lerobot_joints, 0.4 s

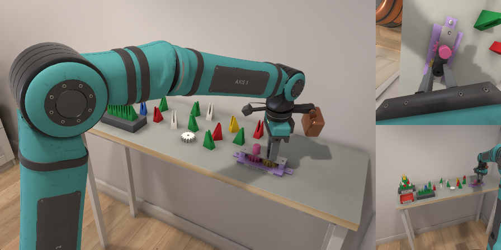R joints 4 9 99 0 72 37, 733 -49 49, 0 0 -100, 66 75 0, 25. Camera 83 -456 587, 54 66 -52, 77 -63 -1
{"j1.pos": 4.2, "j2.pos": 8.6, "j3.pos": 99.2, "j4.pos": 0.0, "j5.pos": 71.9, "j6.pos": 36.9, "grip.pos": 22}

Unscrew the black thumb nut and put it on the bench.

{"j1.pos": 4.2, "j2.pos": 8.6, "j3.pos": 99.2, "j4.pos": 0.1, "j5.pos": 72.1, "j6.pos": -20.0, "grip.pos": 12}
